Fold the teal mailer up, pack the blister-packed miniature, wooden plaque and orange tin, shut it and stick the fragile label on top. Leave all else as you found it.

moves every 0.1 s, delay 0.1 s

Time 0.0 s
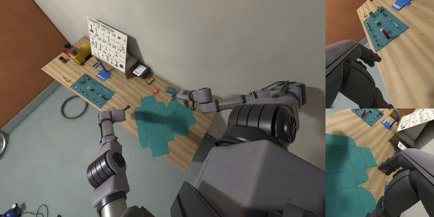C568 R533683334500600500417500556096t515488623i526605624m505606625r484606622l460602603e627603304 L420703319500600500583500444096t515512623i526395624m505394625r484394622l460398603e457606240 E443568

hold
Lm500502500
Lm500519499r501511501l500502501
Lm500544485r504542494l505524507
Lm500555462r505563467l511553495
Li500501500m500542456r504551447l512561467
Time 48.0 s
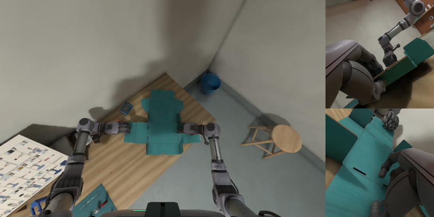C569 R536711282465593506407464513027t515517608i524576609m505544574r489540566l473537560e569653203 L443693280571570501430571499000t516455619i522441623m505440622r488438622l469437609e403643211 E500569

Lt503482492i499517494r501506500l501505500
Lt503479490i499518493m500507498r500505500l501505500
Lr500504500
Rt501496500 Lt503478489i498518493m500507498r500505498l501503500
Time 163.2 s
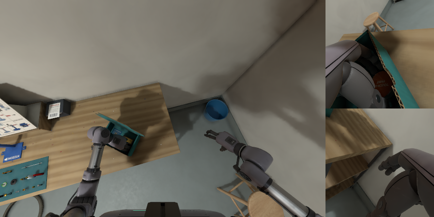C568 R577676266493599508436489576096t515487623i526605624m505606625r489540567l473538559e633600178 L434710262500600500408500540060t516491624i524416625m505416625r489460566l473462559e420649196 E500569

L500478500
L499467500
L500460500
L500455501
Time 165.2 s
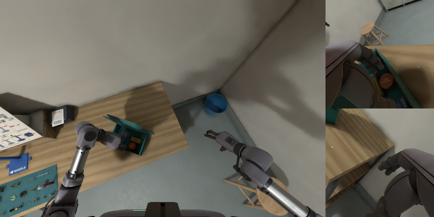C569 R569675257493599508438489578096t515487623i526605624m505606625r489540567l473538559e625599170 L425683258500600500410500543060t516491624i524416625m505416625r489460566l473462559e397641192 E500569

B487566460
B487568458
B487568459
B487567460
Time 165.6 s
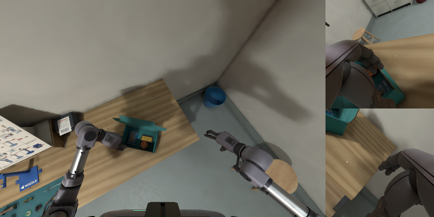C569 R567674260493599508439489578096t515487623i526605624m505606625r489540567l473538559e623598172 L423683261500600500410500543060t516491624i524416625m505416625r489460566l473462559e395640196 E500569

B488562462
B489559464
B489553468
B490546472
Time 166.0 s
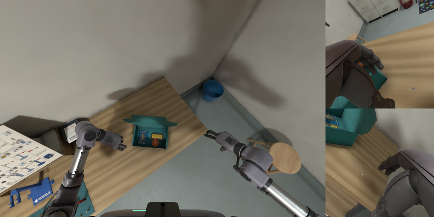C569 R571675260493599508438489578096t515487623i526605624m505606625r489540567l473538559e625599170 L428684260500600500410500543060t516491624i524416625m505416625r489460566l473462559e396641195 E500569

B492537477
B494529482
B496520488
B498509494
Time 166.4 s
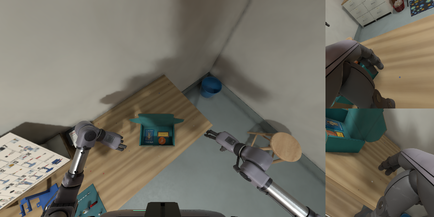C569 R575676265493599508436489576096t515487623i526605624m505606625r489540567l473538559e631600177 L432685262500600500409500541060t516491624i524416625m505416625r489460566l473462559e402642196 E500569

L502500500
hold
hold
hold
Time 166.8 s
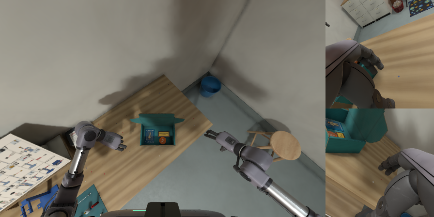C569 R577676266493599508435489576096t515487623i526605624m505606625r489540567l473538559e633600178 L434685262500600500408500540060t516491624i524416625m505416625r489460566l473462559e404642196 E500569

hold
R493496505498499505500t500501500i500498501 L503501502497493499500t499501500m500499500
R486492511496499510500t500504501i500496501m500496500 L506502505494486498500i500499500
R484490514495498513500t500506502i499495501m500495500 L507502507494483497500
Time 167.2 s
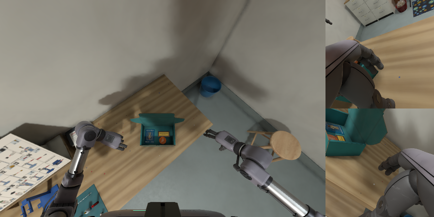C569 R573674269483598504436486575096t515489623i526602625m505604625r489540567l473538559e633602181 L436685263502600495404504527061t515491624i524415625m505415625r489460566l473462559e404642196 E500569

R483490513495498513500t500507502i499495501 L507502505494482497500t500501500m500499500
R484490513495498513500t500506501i500496500m500495500 L507502504494483497500i500499500
R482490513494498513500i500495500m500495500 L507502505493483497500t500501500m500499500
R483490513494498513500t500502500m500495500 L507502506493483497500m500499500
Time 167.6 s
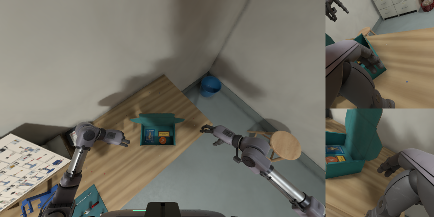C569 R565670274465594495437480575085t515497625i525596626m505598625r489540567l473538559e632609187 L439686265509599486400509502063t515492624i524414625m505414625r489460566l473462559e402641196 E500569

R483491513495498513500t500503500i500496500m500495500 L506502505494483497500t500501500i500499500m500499500
R483491512495498513500i500496500m500495500 L506502504494483497500m500499500
R482491513495498513500t500504500i500496500m500495500 L507502505494482497500t500501500i500499500m500499500
R483491513495498513500i500496500m500495500 L507502505494482497500t500501500i500499500
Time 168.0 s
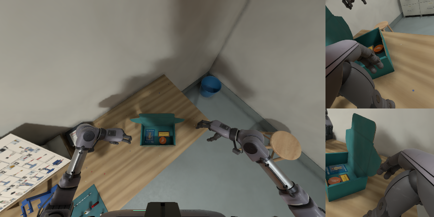C569 R557665279448585488439473575076t515500625i525591626m505592625r489540567l473538559e625621191 L442687267517596480404512475065t515493624i524414625m505413625r489460566l473462559e401640194 E500569

R483491513495499513500t500503499i500496500m500495500 L506502505494483497500t500502500i500499500m500499500
R483491513494499512500t500506500i500496500m500495500 L506502505494483497500
R483492513495498512500t500508500i500496500m500495500 L507502505494483497500i500499500m500499500
R483492512495498513500t500504500i500496500m500495500 L507503504494483497500m500499500
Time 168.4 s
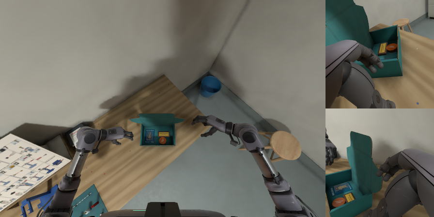C569 R550662284435574481442469575066t515506625i524587626m505586625r489540567l473538559e615632197 L445688269526594477413512453067t515494624i524413626m505413625r489460566l473462559e402640191 E500569

R483492512495498513500t500504500i500496500m500495500 L507502504494483497500t500501500i500499500m500499500
R483492513495498512500t500503500i500495500m500495500 L506502504494483497500i500499500m500499500
R482491513495498512500t500505500i500495500m500495500 L506502504493483497500i500499500m500499500
R483491512495498513500t500507500i500495500m500495500 L507502505493483497500m500499500
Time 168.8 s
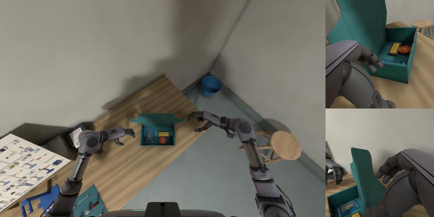C569 R541657289422557473446464576054t515511625i524581626m505579625r489540567l473538559e605640204 L448688271537590476430510429069t515495624i524412626m505411625r489460566l473462559e404640187 E500569

R483492513495498513500t500504500i500495500m500495500 L508502505494483497500t500501500i500499500m500499500
R482492513495498512500t500503500i500495500m500495500 L507503504494483497500m500499500
R482492513495498512500t500505500i499495500m500495500 L506503503494483497500t500502500i500499500m500499500
R482492512495499513500t500504500i499494500m500495500 L506502503494483498500i500499500
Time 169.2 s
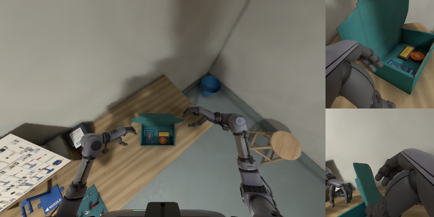C569 R533653295414539467451460578042t515517625i523574626m505573625r489540567l473538559e595646212 L452689272547586478450505413071t514496625i524411626m505410625r489460566l473462559e409642183 E500569

R483492512495499513500t500505500i499494500m500495500 L507502504494483498500i500499500m500499500
R482492512494498512500t500505500i499494500m500495500 L507502504493483497500i500499500
R483493512495498511500t500505500 L507503504493483497500t501501500i500499500m500499500
R489495508497499508500t500505500 L507503504494482497500m500499500
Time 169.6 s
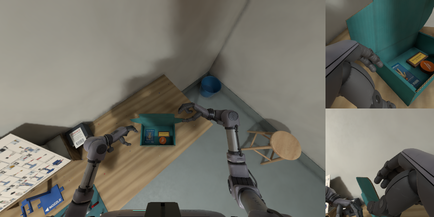C569 R526649299410522462456458579031t515522625i522568626m505568625r489540567l473538559e585649218 L454690274554582482471498404072t515497625i524410626m505410625r489460566l473462559e418644179 E500569

Rt500503499i500498499m500498499 L508502503494483497500t500501500i500499500m500499500
Rt500507498i500496499m500497499r500501498l500500499 L508502503493483497500t500501500m500499500
R500500500t499502500i500501500m500501500r500501500l500499500 L507503504493483498500t500501500i500499500m500499500
Ri500501500m500501500l500500501 L507503503494483498500i500499500m500499500
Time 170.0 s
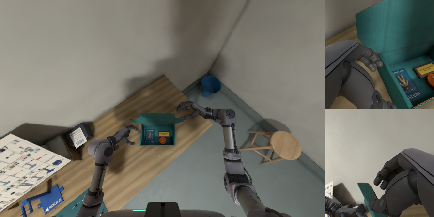C569 R525649300410519462457457580023t515528624i522565625m505566625r489540565l473538559e584649219 L458691276562578489496489401074t515498625i525409626m505409625r489460566l473462559e430647176 E500569

Rr500500501l500500501 L507502503494483498500t500501500i500499500m500499500
L507502503494483497500i500499500m500499500
L507502503494484497500
L505501502496490499500
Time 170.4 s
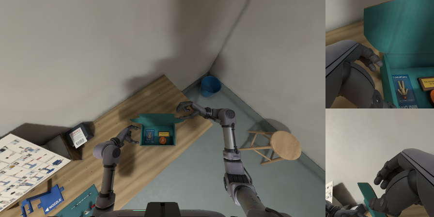C569 R525649300410520462457457580026t515526625i522567625m505567625r489540566l473538560e584649219 L461692278567574498520480404076t515499625i525408626m505408625r489460566l473462559e444648174 E500569

L502500501
L500500501500500500500
hold
hold
